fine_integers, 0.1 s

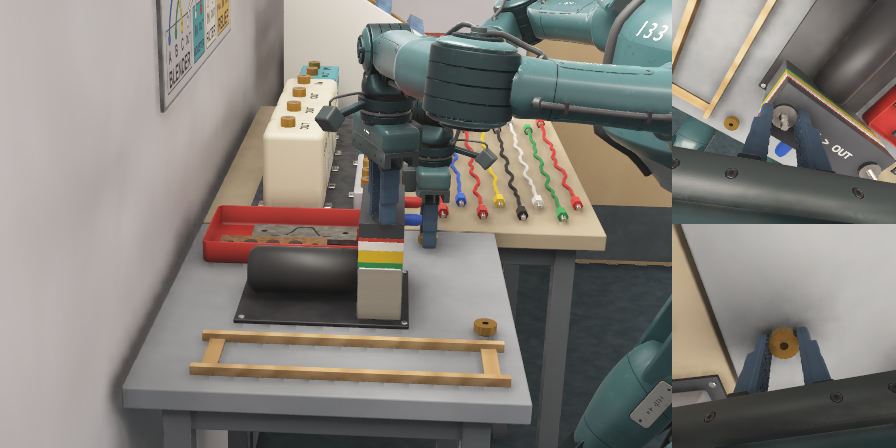R 355 -258 14, 0 0 -100, -8 100 0, 27. L 427 21 153, 0 0 -100, 38 -92 0, 23. Base. Camera 432 1359 626, 4 -94 -35, -100 -5 1
35481,-25812,1414,-1233,31388,36,2725,42742,2107,15305,-30809,-6141,-9,2317,0,0,0

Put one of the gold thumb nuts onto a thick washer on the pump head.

35485,-25824,1406,-1216,31386,38,53,42755,2117,15207,-30808,-6144,-13,46,11,2,3
